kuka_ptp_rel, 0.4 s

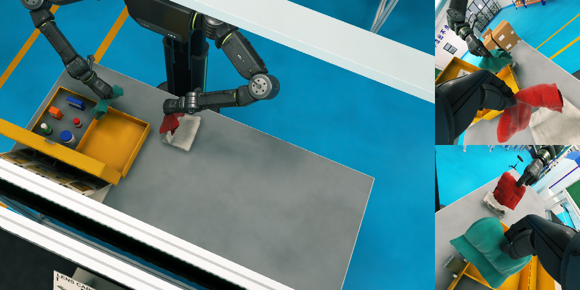R joints 76 61 -106 120 88 -41 -35, 370 -150 230, -1 -7 -100, 5 100 -7, 1, tips 14 34 103, 19 48 105, 6 47 105, -8 36 47, -18 35 43. L joints 90 63 -131 130 75 -22 -19, 320 136 227, 0 -4 -100, -11 99 -4, 0, tips 15 -33 105, 19 -46 106, 7 -44 104, -8 -36 47, -18 -35 43. Torso joints 916. Base. Camera 1027 550 1894, -36 -10 -93, -40 91 6

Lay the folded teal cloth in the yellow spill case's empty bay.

R: PTP_REL {A1 0.97, A2 -10.27, A3 1.25, A4 -14.92, A5 6.63, A6 -4.05, A7 -7.07}
R: GRIP(0.0)
L: PTP_REL {A1 -0.05, A2 0.07, A3 0.00, A4 0.07, A5 -0.20, A6 -0.01, A7 0.12}
